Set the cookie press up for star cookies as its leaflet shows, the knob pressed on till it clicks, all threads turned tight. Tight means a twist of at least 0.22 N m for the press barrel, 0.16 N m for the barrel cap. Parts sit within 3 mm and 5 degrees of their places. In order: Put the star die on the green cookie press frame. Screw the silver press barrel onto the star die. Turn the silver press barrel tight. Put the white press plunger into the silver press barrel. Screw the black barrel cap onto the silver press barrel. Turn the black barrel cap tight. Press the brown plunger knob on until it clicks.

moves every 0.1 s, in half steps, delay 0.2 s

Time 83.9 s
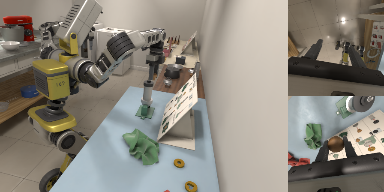C525 R519588500501600498552501585038e486537437 L396594643500600500581500441072e335561613

R493508604e550492574
R498516577e545506555
R504522550e537514532
R504514525e522512514
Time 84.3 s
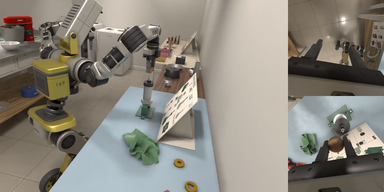C525 R516589521500600498552501586038e496535453 L396594643500600500581500441072e334561613

R502504508
hold
hold
R502510501
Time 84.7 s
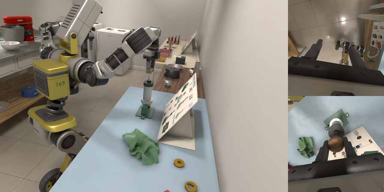C525 R517591524500600500552500585038e499536455 L396594643500600500581500441072e334561613

R502518501
R502520501
R500520500
R500522500
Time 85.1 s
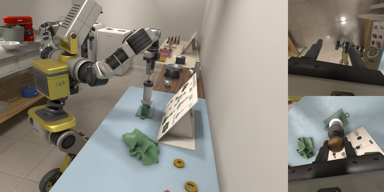C525 R517594525500600500552500585038e499537455 L396594643500600500581500441072e334561613

R500522500
R500520500
R500526500500500500500
hold
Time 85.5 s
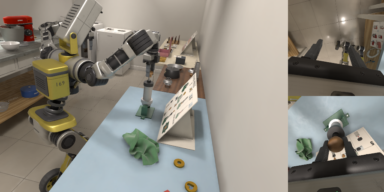C525 R517597525501600500552499585038e500538454 L396594643501600500581500441072e335561613

hold
R501512498
R501502498
R501498498
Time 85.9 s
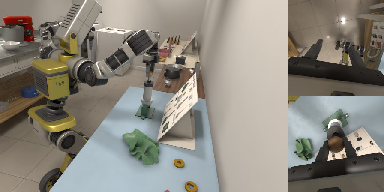C525 R517597525501600501552499585038e500538454 L396594643501600500581500441072e334561613

hold
hold
hold
R498500499499500502513
hold
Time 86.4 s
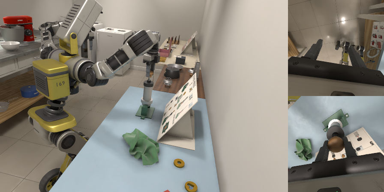C525 R517597525501600501552499585038e500538454 L396594643500600500581500441072e334561613

hold
R500500500498500499500
R502496501498500499512
R500476500
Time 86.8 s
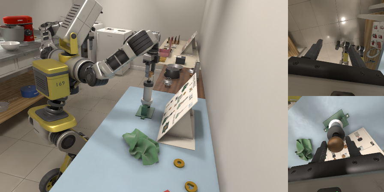C525 R517597525500600500552500585051e500538454 L396594643500600500581500441072e334561613

R499454497
R495436488
R490428476
R481436453
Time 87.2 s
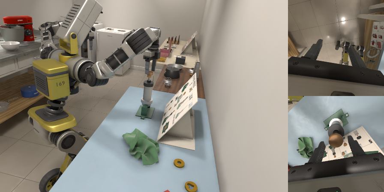C525 R517588524500600500552500586063e498536454 L396594643500600500581500441072e334561613

R471450429
R468466418
R469476421
R474486435e474522449
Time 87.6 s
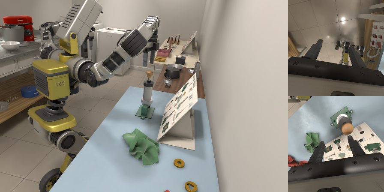C525 R511576510501600501552499585063e493539442 L396594643500600500581500441072e335561613

R481492453e468506464
R490496476e478500481
R497500494e493498496
hold
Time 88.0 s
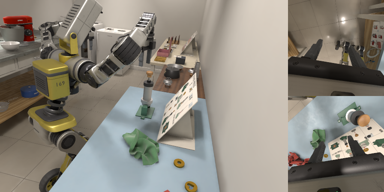C525 R507573499501600500552499585063e488542433 L396594643501600500581500441072e335561613

hold
hold
hold
hold
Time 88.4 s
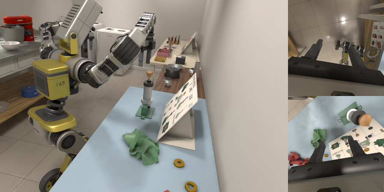C525 R507573499500600500552500585063e488542433 L396594643500600500581500441072e334561613

hold
hold
hold
hold
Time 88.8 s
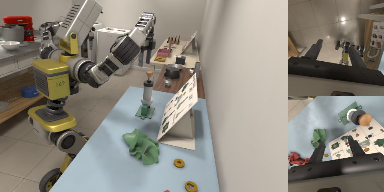C525 R507573499500600500552500585063e488542433 L396594643500600500581500441072e334561613

hold
hold
hold
hold
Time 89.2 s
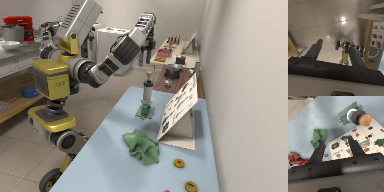C525 R507573499500600500552500585063e488542433 L396594643500600500581500441072e334561613

done
